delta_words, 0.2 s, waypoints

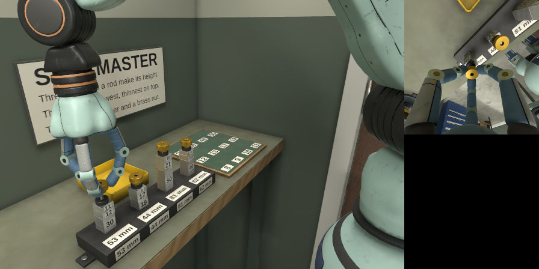R -170 246 391, 7 100 -5, 94 -9 -32, 20, tips 0 -18 146, 16 9 146, -15 9 146. Base. Camera 354, 0 38 92, 100 1 0

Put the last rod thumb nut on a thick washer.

R down 7 tipaway 0 close 15t500508496i489494495m509495496 B500500500
